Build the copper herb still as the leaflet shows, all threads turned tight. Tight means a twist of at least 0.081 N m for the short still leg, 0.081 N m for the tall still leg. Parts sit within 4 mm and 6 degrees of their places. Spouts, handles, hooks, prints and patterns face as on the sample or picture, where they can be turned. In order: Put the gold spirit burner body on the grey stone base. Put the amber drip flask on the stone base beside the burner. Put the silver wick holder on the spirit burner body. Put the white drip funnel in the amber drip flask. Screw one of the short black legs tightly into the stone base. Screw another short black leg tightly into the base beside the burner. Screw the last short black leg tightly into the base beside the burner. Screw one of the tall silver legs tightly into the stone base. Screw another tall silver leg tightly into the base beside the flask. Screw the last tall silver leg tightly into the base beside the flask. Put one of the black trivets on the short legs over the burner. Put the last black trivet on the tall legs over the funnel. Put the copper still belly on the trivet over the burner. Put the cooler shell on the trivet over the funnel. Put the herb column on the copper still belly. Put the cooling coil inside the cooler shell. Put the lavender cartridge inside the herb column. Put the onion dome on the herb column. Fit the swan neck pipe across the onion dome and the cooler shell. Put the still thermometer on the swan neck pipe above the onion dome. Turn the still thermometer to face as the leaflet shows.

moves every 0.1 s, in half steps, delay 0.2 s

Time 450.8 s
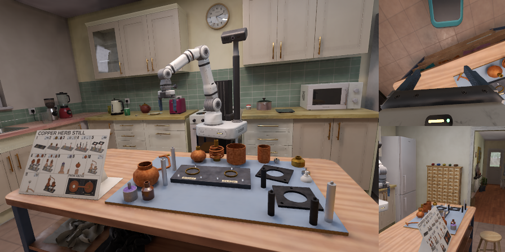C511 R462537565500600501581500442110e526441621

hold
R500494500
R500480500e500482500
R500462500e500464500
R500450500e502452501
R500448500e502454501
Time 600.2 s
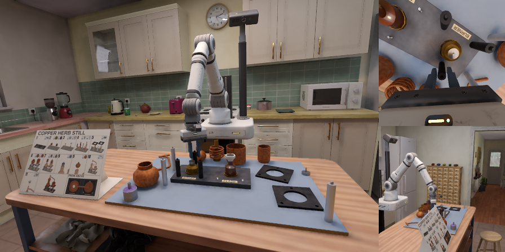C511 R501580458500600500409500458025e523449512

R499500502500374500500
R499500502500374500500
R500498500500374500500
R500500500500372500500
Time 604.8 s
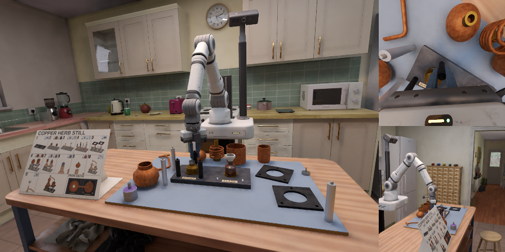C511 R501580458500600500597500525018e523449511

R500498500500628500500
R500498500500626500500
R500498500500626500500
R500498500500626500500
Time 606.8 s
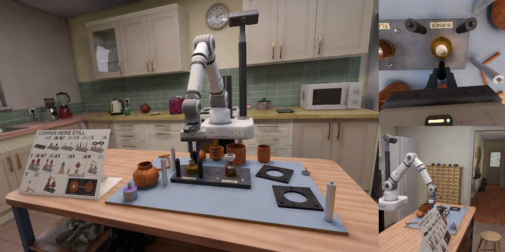C511 R501580458500600501402500520018e523449511

R500498500500406500500
R500498500500388500500
R500500500500384500500
R502500501500384500500
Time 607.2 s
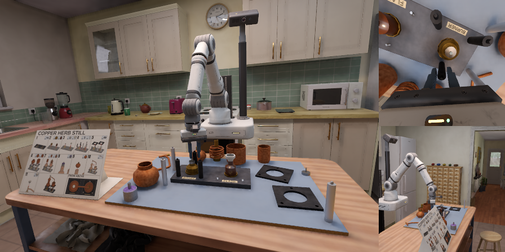C511 R501580458500600501404500471025e523449511

R502500501500384500500
R500500500500384500500
R500500500500384500500
R500500500500384500500
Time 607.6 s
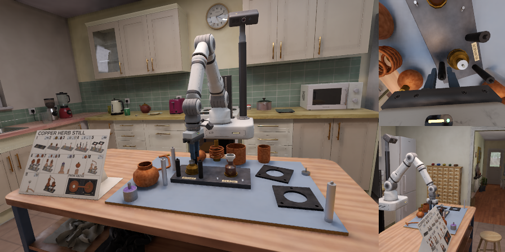C511 R502580458500600500456500410025e523449511

R499498502500384500500
R499498502500384500500
R500500500501384498500
R500500500500382500500
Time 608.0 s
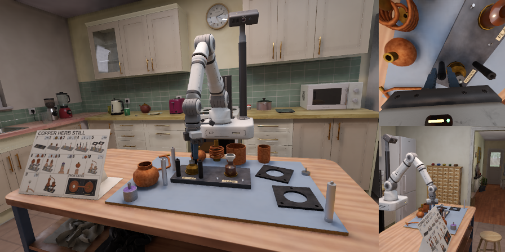C511 R501580458500600500536500407025e523449511

R500500500500382500500
R500498500500384500500
R500500500500392500500
R500500500500430500500
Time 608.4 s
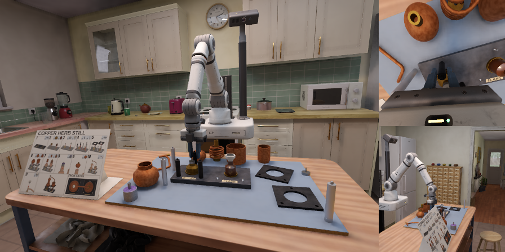C511 R501580458500600500593500463025e523449511

R502500501500472500500
hold
hold
R500500500500510500486
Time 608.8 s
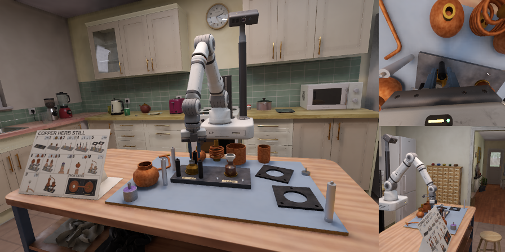C511 R501580458500600500600500504025e523449511

R499500502500526500500
R499500502500560500500
R500498500500594500500
R500498500500612500500
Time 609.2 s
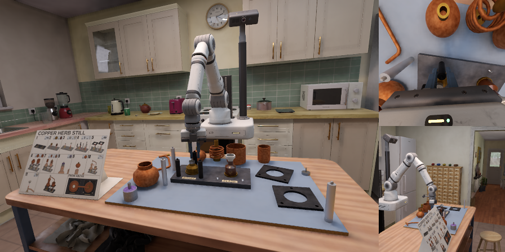C511 R501580458500600500600500491019e523449511

R500498500500616500500
R500498500500616500500
R500498500500616500490
R500498500500616500500
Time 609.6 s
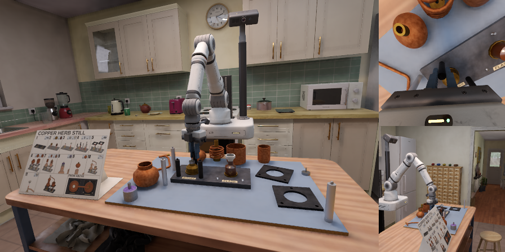C511 R501580458500600500565500424018e523449511

R500498500500618500500
R500498500500618500500
R500498500500618500500
R500500500500618500500
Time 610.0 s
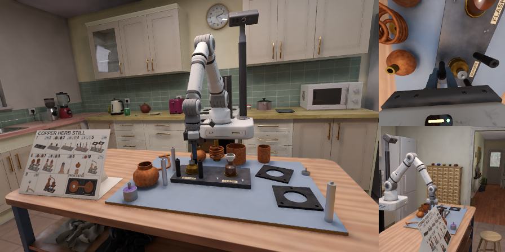C511 R501580458500600500499500400019e523449511

R500500500500618500500
R500500500500620500500
R500500500500620500500
R500500500500618500500
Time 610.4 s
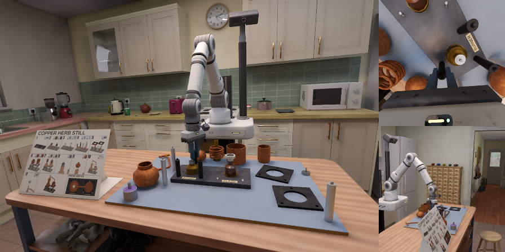C511 R501580458500600500420500440019e523449511

R500500500500610500500
R500500500500572500500
R500500500500532500500
hold
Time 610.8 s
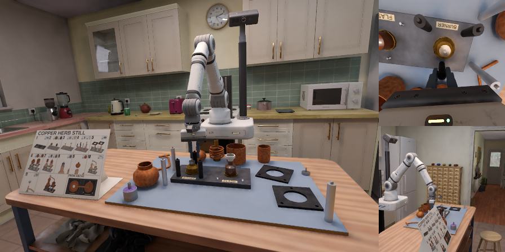C511 R501580458500600500401500514019e523449511

hold
R500500500500504500500
R500500500500508500500
hold
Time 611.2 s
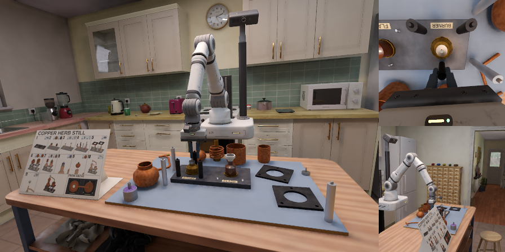C511 R501580458500600500402500520018e523449511

R500500500500504500500
hold
hold
R502500501500502500513
hold
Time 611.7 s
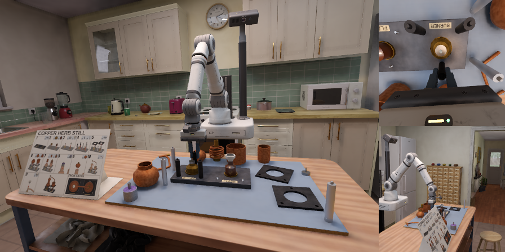C511 R501580458500600500403500523018e523449511

hold
hold
hold
hold
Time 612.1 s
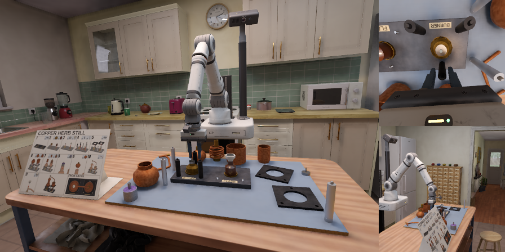C511 R502580458500600500403500524031e523449511

R500492500
R500480500
R499466502
R499454502
R500454500
R500462500
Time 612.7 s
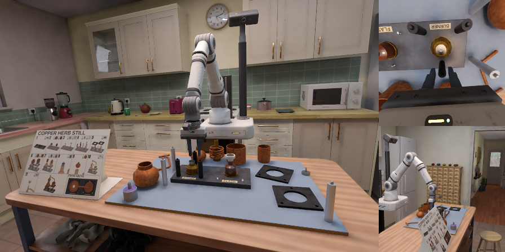C511 R501577458500600500403500524031e524447513

R500478500
hold
hold
hold
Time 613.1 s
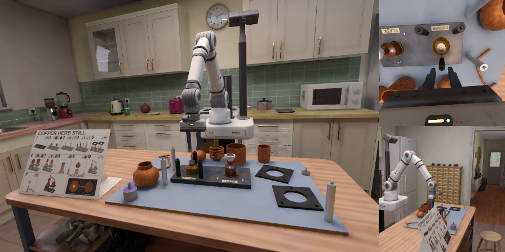C511 R501569458500600500403500524031e525443517

hold
R497498500500482500505
R493496503500460500500
R485492504500434500500
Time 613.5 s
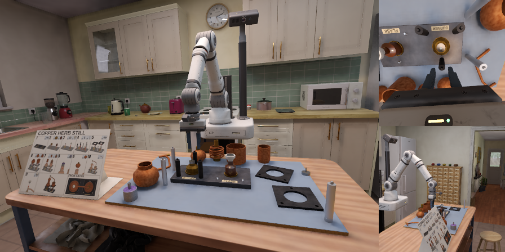C511 R501569458500600500403500523031e525443517

R482490505500414500500
R479488505500398500500
R478488507500392500500
R477488505500390500500
